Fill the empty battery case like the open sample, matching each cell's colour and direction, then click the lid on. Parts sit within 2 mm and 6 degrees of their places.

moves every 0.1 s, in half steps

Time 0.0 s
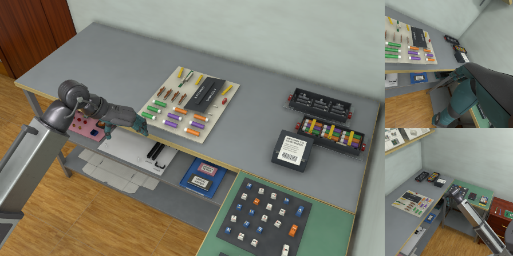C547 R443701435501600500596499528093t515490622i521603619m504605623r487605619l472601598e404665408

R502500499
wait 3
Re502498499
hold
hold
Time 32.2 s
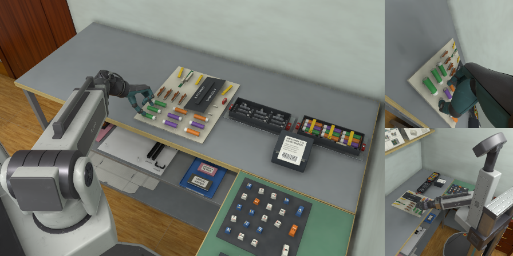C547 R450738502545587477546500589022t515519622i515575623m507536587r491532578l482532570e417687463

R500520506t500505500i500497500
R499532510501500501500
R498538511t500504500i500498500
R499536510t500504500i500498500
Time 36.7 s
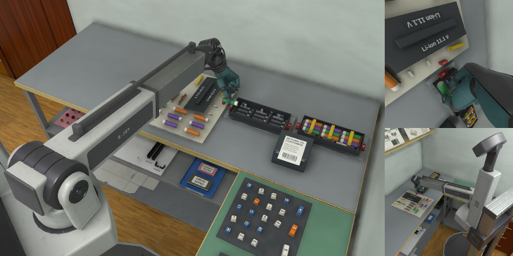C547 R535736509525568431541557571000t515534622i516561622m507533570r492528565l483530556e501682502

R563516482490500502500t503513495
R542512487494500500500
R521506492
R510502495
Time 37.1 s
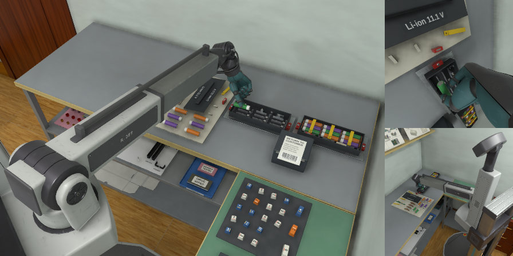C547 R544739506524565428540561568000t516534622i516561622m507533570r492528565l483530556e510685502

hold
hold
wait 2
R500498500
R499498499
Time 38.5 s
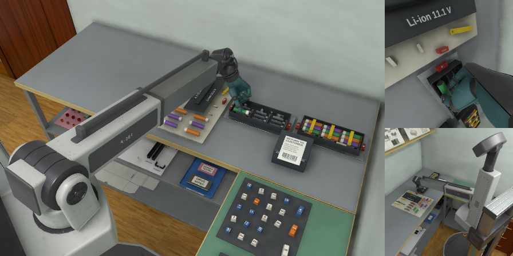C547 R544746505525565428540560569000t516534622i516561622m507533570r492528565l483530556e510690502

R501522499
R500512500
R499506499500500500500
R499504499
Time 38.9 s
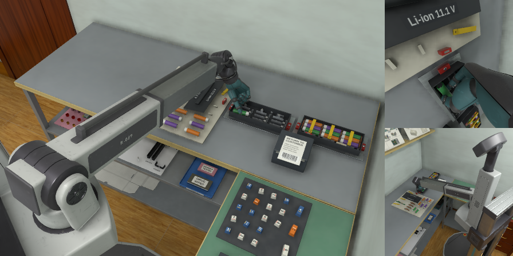C547 R544748506526564428540561569000t513533622i516560622m507533570r492528565l483530556e509693502

R497502500501500501500t504515495i501491498
R499502499505500507500
R501502499508500512500
R503500497505500510500
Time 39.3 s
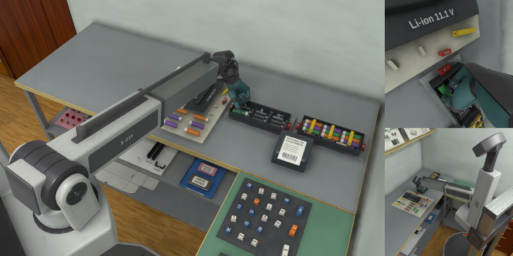C547 R543748506523568430537561571000t514533622i516561622m507533570r492528565l483530556e511692501

hold
hold
Rt504511497i501493498
Rt501504499i500498499r500500499
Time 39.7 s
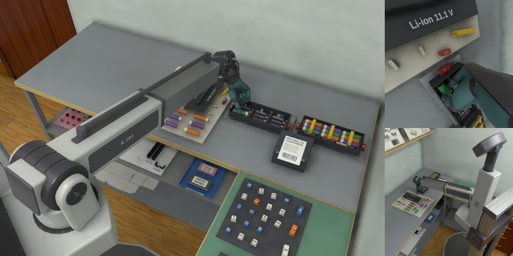C547 R543748506522568430537561571000t514534622i516562622m507533570r492528565l483530556e511692501

Rt500499500i500499500r500500501l501500500
R501502499i500499500r499500500l499500500
Rt500498500i500499500r500500499l499500500
R503498497t501498500i500501500r500500499l500500501
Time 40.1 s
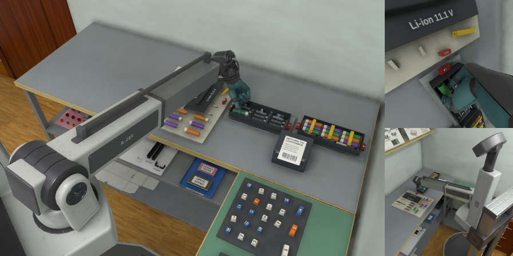C547 R543748506522568430537561571000t513533622i516563622m507533570r492528565l482530556e511692501

R504492498501502501500t501496500i500502500l501500500
R507480495506504503500t501495500i500503500
R511468494513508504500m500500501r500500501l501500501
R517466491523514505500t501500500m500502505r500501505l500501505
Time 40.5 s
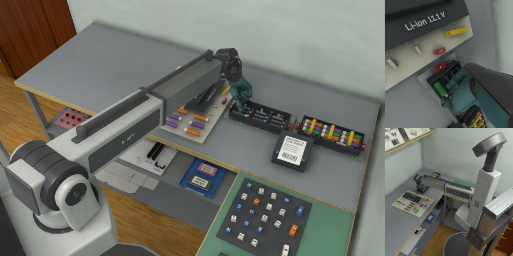C547 R545744505518573434538557573006t514528621i516565623m507533571r492528566l483530557e513688499

R526470489533520506500m500501510l500499507
R531474487536522505500m500502512l499501509
R532476489534522504500i500499500r499502506l500501505
R527482492526518502500m499502507l500501503
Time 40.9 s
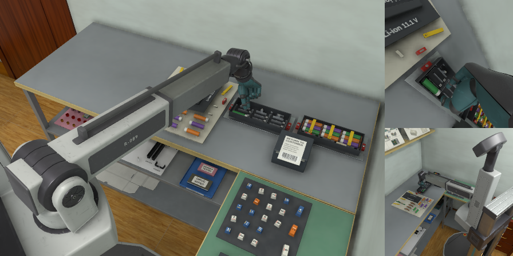C547 R550739504506587451548540578006t515529622i516565623m507535583r492530573l482531565e520681487

R520488493518512501500r499502504l500501502
R511494497r500501503l500501502
R506498497503502500500l500501502
Rr500500502l500501504
hold
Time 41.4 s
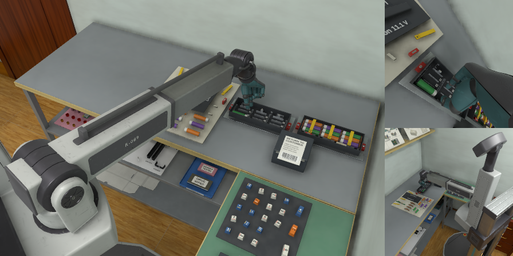C547 R552738503505590456552535578006t515529622i516565623m506536586r491532577l482532568e522680483

R499502501i500498500
R493510505t500504500i500495499
R483520509
R475530512t500504500i500496499
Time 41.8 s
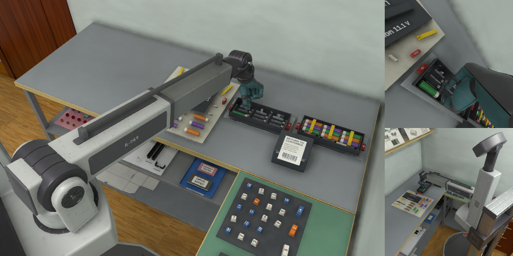C547 R550740505505590456552535578001t515532622i516561622m506536586r491532578l482532570e520682484

R470536516t500504500i500501500
R478532510i500499500
R489528503t500501500i500501500
R497522497t502511496i501494499m500500499r500499498l501500500
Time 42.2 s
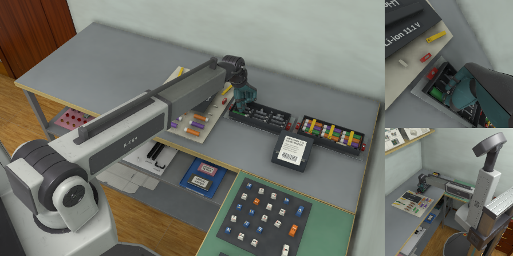C547 R545747507505590456552535578000t514535622i516560622m506536586r491532578l482532570e516687486

R498522496t505530486i505475491m501499496r500499496l501499497
R501520496t509543473i508461478m501498496l501499496
R504516498t503500502i499507502m500501502r500500501l500500502
R506508497t505496503m500501502l500501502
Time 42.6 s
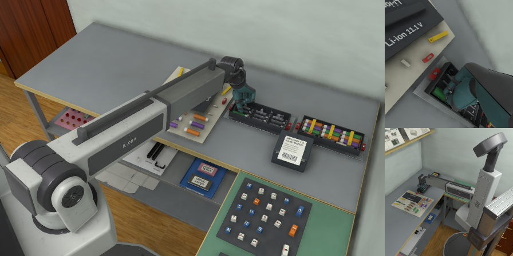C547 R544748507505590456552535578000t510541619i518547618m506536584r491531576l482531567e516688487

R505494494503500500500t506494504i498512504
R502478491508498497500t506495503l500501502
R500462492515496492500t505495503
R500452494522494488500t501500500i500499500m500500501
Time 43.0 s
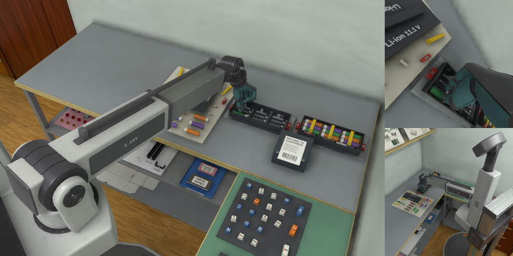C547 R545744506508592461551530580000t517536623i516559622m506537586r491531578l482532570e514685483

R498456496525492488500t499502499i500499500
R498468496521494489500t498502499
R498478496515496492500
hold
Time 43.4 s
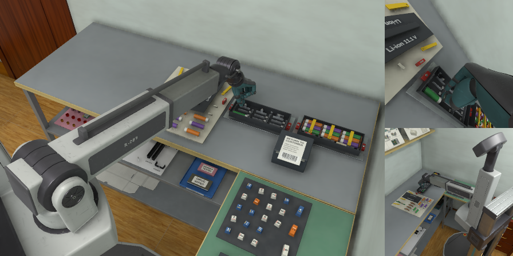C547 R545736506517595475549514586000t515537622i516558621m506537586r491531578l482532570e510681474

R501496499
hold
hold
R487498499501500501500t500497500i500503501
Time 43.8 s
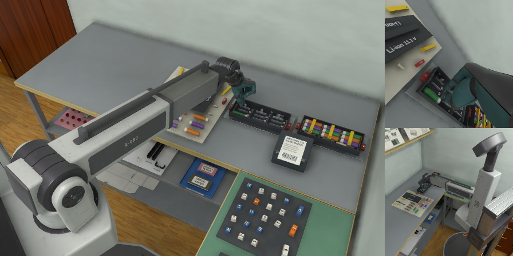C547 R544736506517596476549512586000t515537622i516558621m506537586r491531578l482532570e510680473

R469496501503498503500t500493500i499507501
R443494500507498504500t500490500i499509501
R422492499509500505500t500489500i499510501
R396492495512500508500t500489500i499511501
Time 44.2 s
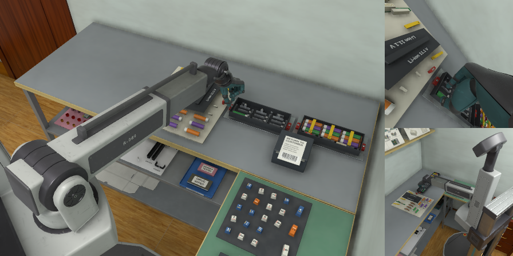C547 R531735506514597482548509587012t515526622i515569623m506537586r491531578l482532570e500680471

R381494494512498511500t500491500i500509500
R371496488513498512500i500505500
R369500483513498512500
R372508478515498511500
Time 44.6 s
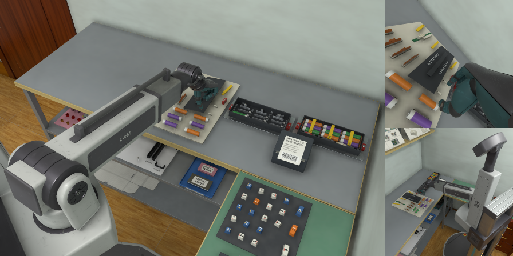C547 R503734504508599491546504588022t515519622i515576623m506537586r491531578l482532570e479679463

R377518475513498512500
R396528475512500511500
R417534478510500509500
R443530483507498507500
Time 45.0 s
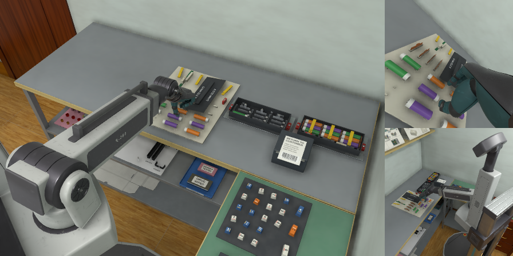C547 R483739500502600499546500589022t515519622i515576623m506537587r491531578l482532570e462684453

R465520487506498505500
R484512494
hold
hold
hold
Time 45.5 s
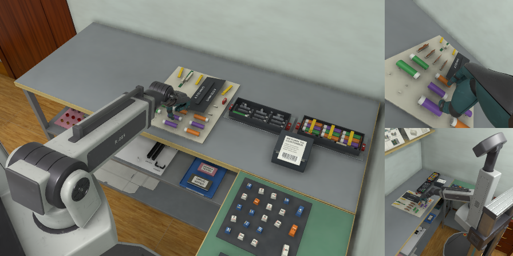C547 R478742499500600502545498589022t515519622i515576623m506537587r491531578l482532570e458686450

hold
hold
hold
R504500498
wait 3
R500508506t500505500i500493500
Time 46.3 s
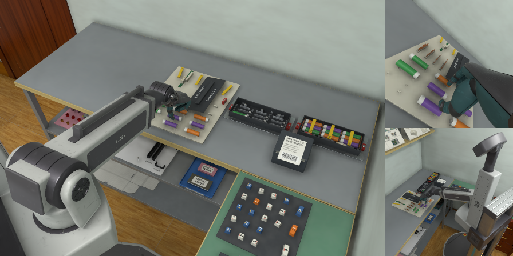C547 R478742499500600502545498589022t515519622i515576623m506537587r491531578l482532570e459686450

R495518512499502499500t500506500i500492500
R495528514t500506500i500492500
R494532513t500505499i501493499
R498528509t500505499i501494499
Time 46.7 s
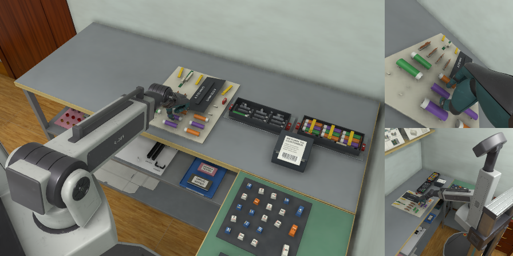C547 R477747501501600501546499589011t515526622i515566623m506537586r491531578l482532570e457690453

R500522503t500504500i500497500
R503512500t500503500i500501500
Rt500503500i500501500
Rt500504500i500498500
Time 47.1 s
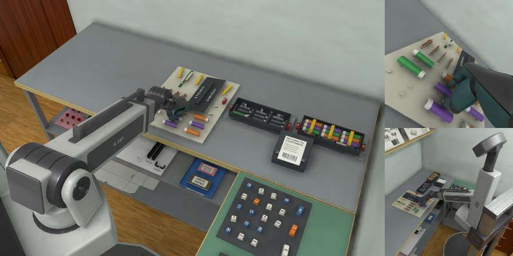C547 R477750502501600501546499589005t515530622i516564622m506537586r491531578l482532570e457693453

Rt500504500i500498500
Rt500504500i499500500
Rt500502499
Rt501506498i501495499m500499498r500500497l501500499
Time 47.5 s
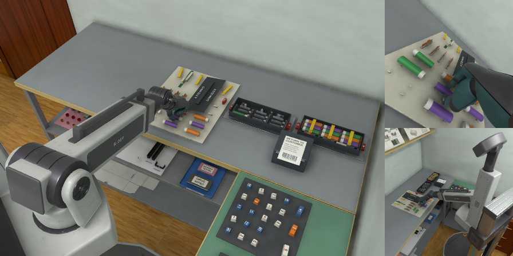C547 R477750502501600501546499589003t515533622i516564622m506537586r491531578l482532570e457693453

Rt501511496i502489498m500498496r500499496l501499496
Rt501513495i502488497m500498496r500499496l502499496
Rt501514495i502488497m500498496r500499496l502499496
Ri502487497m500498496r500499496l501499496
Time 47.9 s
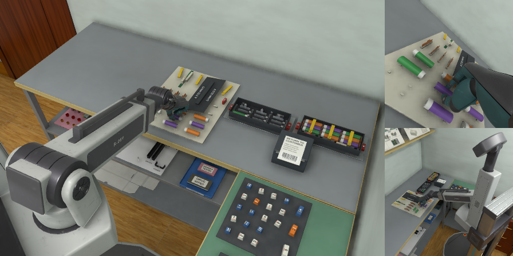C547 R477750502501600501546499589000t515534621i516562622m506535582r492530575l483531566e457693453

Rt501514496m500499496r500499496l501499496
Rm500499496r500499496l501499496
R501496499i501488497m500499496r500499496l501500496
R501488499i501489497m500499496r500499496
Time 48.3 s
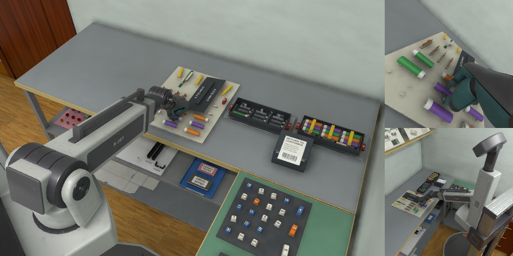C547 R477750502501600501546499589000t515533622i517561622m507533578r492529571l484530561e457693453

R503474500t502515494m500499496r500499496l500500498
R503460500m500499496r500500496l500500498
R501458499
R503462500m500500497r500500497l500501499
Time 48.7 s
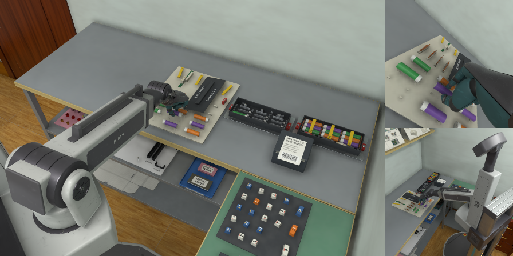C547 R477743502501600501546499589000t515533622i516561622m507532572r492528566l484530557e457687453

R503480500
R503492500r500500497
hold
hold
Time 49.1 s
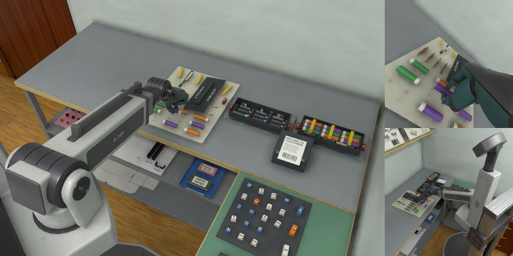C547 R477740502501600501546499589000t515533622i516561622m507532571r492528564l483531556e457685453

B501503500
B505511500
B510522500
B515534500
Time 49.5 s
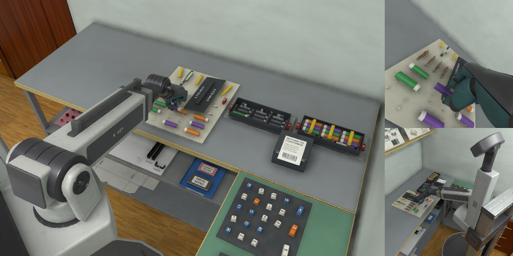C547 R476740506501600502546498589000t515533622i516561622m507532571r492528564l483531556e456685458

B520544500
B523551500
B525556500
B527559500
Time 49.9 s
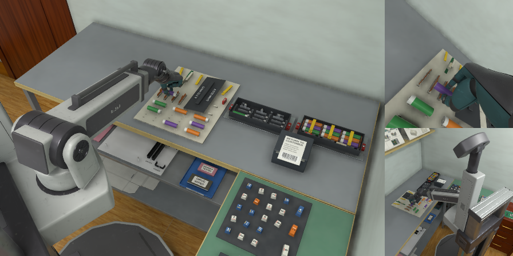C547 R470740532501600501546499589000t515533622i516561622m507532571r492528564l483531556e451685480

B527560500
B526557500
B523552500
B520543500
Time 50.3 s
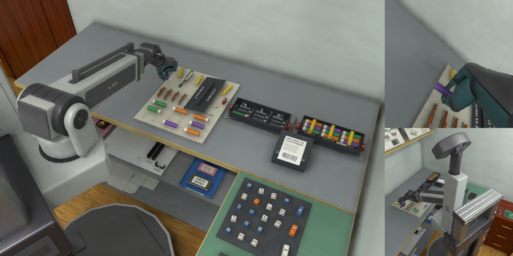C547 R464741557501600501546499589000t515533622i516561622m507532571r492528564l483531556e445685505

B515534500
B510523500
B505512500
hold
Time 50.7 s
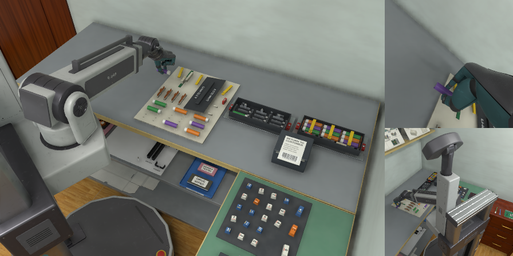C547 R462740566501600501546499589000t515533622i516561622m507532571r492528564l483531556e442685516

hold
hold
hold
hold
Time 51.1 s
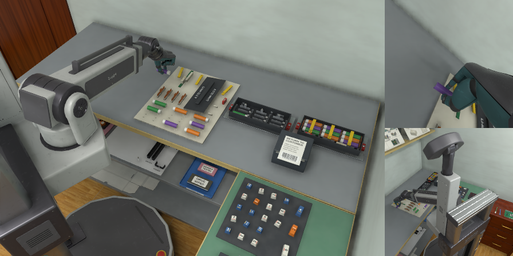C547 R462740565501600501546499589000t515533622i516561622m507532571r492528564l483531556e442685517

hold
hold
R513492498499500501500
R525484496496500502500
R546478491492500503500
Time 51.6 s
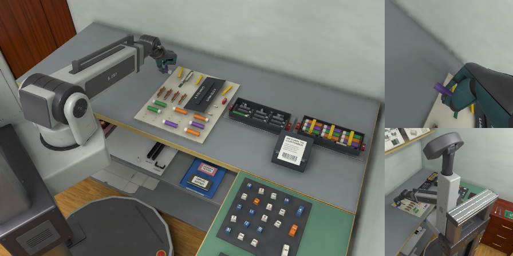C547 R464739565500600500546500589000t515533622i516561622m507532571r492528564l483531556e444683517

R566474487487500505500
R590476479483502506500
R605482471480502507500t503516494i501490497
R613492462480500507500
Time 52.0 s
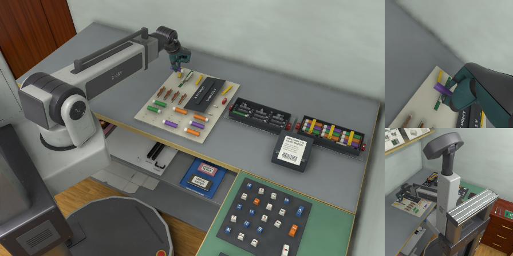C547 R478735561496599490547510588000t515534622i516561622m507532571r492528564l483531556e460677519

R614498455480500507500
R614500447480500507500
R612500442480502507500t502513495i502487497
R608500438480502507500
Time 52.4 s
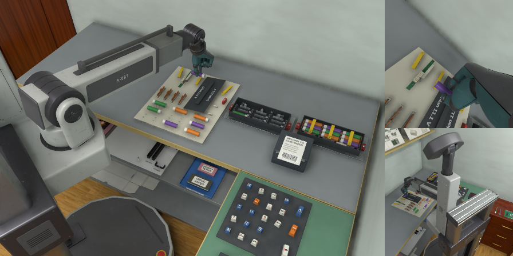C547 R504734549490596475546526585000t516535622i516563622m507532571r492528564l483531556e483675518

R606500434482500505500
R602502430483500506500
R600502426483500506500
R598502422482500505500
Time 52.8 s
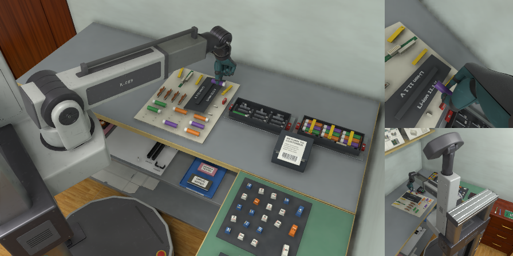C547 R526734534485592464544539581000t517535622i516563622m507532570r492528564l483531556e505675513

R594500421482502505500
R588502418485502505500
R587504414485500505500
R581508414485500505500
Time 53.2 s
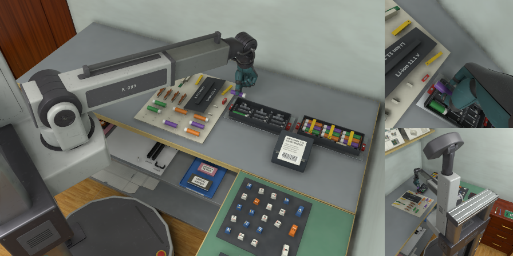C547 R544735516481587454543550575000t517535622i516563622m507532570r492528564l483531556e524675504

R578512417485500505500
R566516428487500505500t500513495
R552516437490500502500
R535514456493500502500
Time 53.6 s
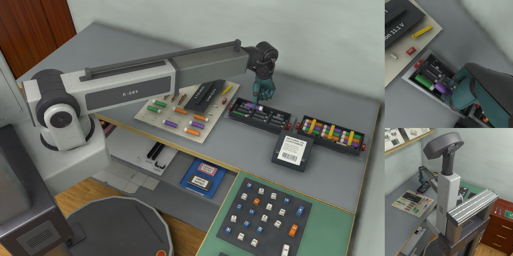C547 R557737502478582447541557571000t516535622i516563622m507532570r492528564l483531556e539678495

R523510472494500500500
R512506487
R504502496
hold
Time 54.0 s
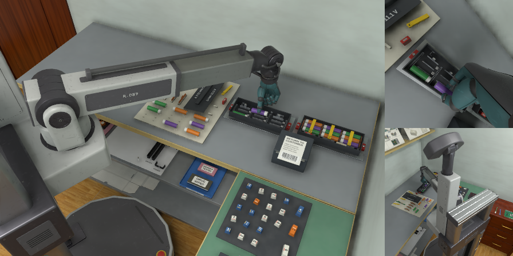C547 R561739496478580444541560569000t516535621i516563622m507532570r492528564l483531556e542679493

hold
hold
hold
R499500501
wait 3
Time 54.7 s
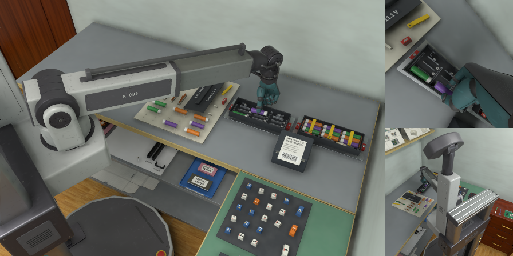C547 R561739496478580444542559569000t516535621i516563622m507532570r492528564l483531556e542679493

R500510500
R500520500500498503500
R499532499
R500536497499498501500
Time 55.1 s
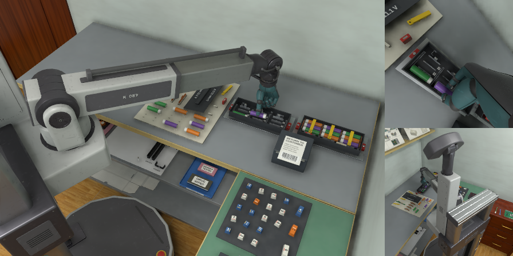C547 R561744496477580444540560569000t516535621i516563622m507532570r492528564l483531556e542683493

R501532499499498501500
R500522500
R499510501
R497504503
